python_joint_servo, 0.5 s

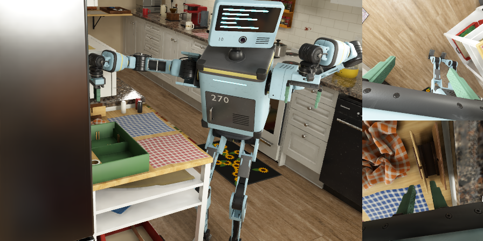R joints 133 108 -97 92 -96 101 -157, 266 -694 122, 0 0 -100, -64 -77 0, 31. L joints 23 125 25 116 131 -92 36, 350 357 326, 0 0 -100, 0 -100 0, 110. Torso joints 428. Base. Camera 1952 424 848, -86 -32 -39, -37 93 6
right.servo_j([2.324, 1.892, -1.690, 1.598, -1.668, 1.765, -2.742])
right.gripper.move(0.031)
left.servo_j([0.405, 2.181, 0.438, 2.033, 2.293, -1.610, 0.624])
left.gripper.move(0.110)
torso.move(0.428)
base.move(0.000, 0.000, 0.000)

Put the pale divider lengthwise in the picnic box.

right.servo_j([2.302, 1.879, -1.732, 1.570, -1.662, 1.701, -2.769])
